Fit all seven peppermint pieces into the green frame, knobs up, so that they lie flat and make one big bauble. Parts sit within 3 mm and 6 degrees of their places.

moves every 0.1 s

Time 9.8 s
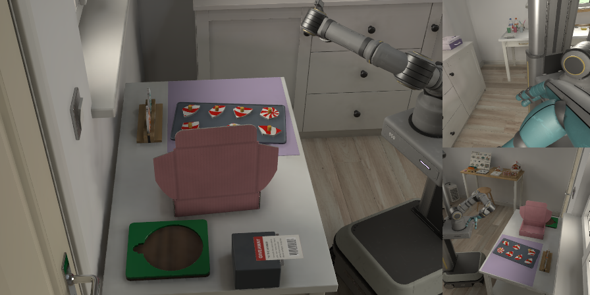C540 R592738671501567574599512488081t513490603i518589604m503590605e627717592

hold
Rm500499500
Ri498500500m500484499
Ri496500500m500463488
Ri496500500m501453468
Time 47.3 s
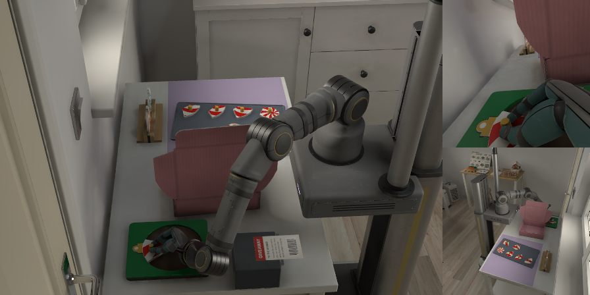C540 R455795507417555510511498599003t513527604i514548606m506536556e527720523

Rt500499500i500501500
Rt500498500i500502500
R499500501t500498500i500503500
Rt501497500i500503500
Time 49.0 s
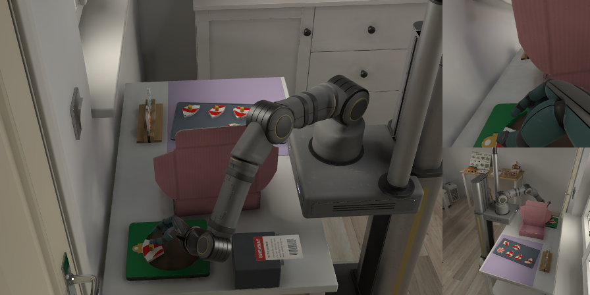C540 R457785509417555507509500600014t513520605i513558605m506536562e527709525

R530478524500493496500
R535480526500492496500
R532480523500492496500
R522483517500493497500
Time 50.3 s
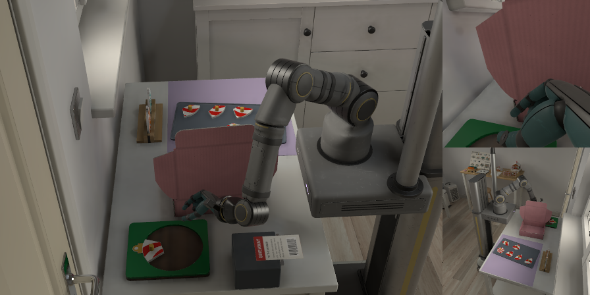C540 R478776519420560497496500600014t513520605i513558605m506536562e540686534

B466501497
B482501498
hold
hold
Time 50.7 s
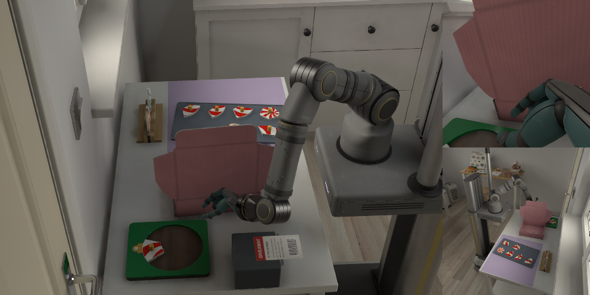C540 R488776520420560497497500600014t513520605i513558605m506536562e549687535

hold
hold
hold
hold
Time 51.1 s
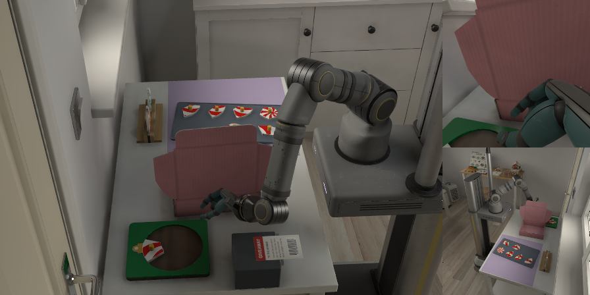C540 R487776520420560497497500600014t513520605i513558605m506536562e549687535

R500486501500501498500
R500470501500503496500
R500452501500505494500
R500442502500507492500
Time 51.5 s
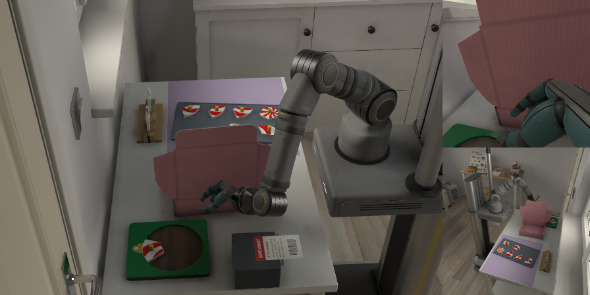C540 R487767520422563500500500600014t513520605i513558605m506536562e552681538

R500436503499508491500
R501435505499508490500
R503435508499509490500
R504435510499510490500
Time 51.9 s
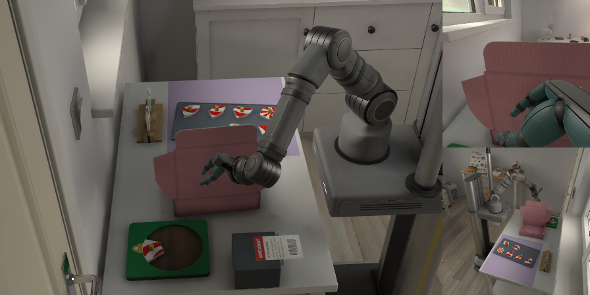C540 R488745522430572507510501599014t513520605i513558605m506536562e559671546

R506436515499512490500
R508438519498514490500
R512442525498516490500
R515447530497517491500
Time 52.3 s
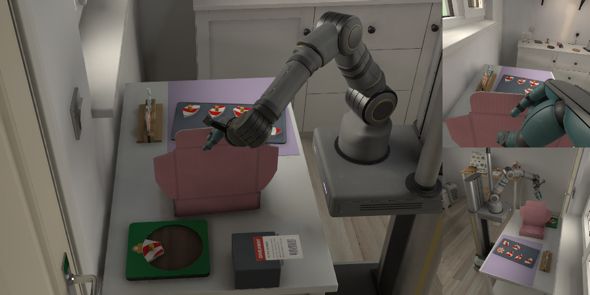C540 R492722528442580515526501596014t513520605i513558605m506536562e565666551

R518455536497519491500
R520464542497520492500
R523476548497521493500
R526487551497521494500
